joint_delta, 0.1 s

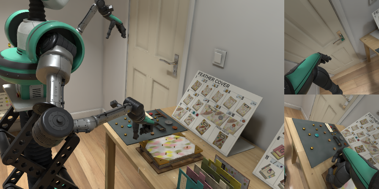R joints -36 47 18 126 56 -53 -14, 333 -317 46, -1 0 -100, 90 44 -1, 9, tips 18 30 106, 18 65 108, 7 43 74, -10 41 66, -21 39 59. L joints 59 30 -14 103 36 -112 20, 537 259 382, 0 0 -100, -100 0 0, 96, tips 15 12 123, 21 -106 124, 4 -106 125, -13 -107 122, -28 -104 102. Torso joints 321. Base. Camera -260 -1100 651, 56 74 -38, 81 -58 7

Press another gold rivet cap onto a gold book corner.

R541489410544412483562499t500500500i500500500m500500500l500500500 B500500500
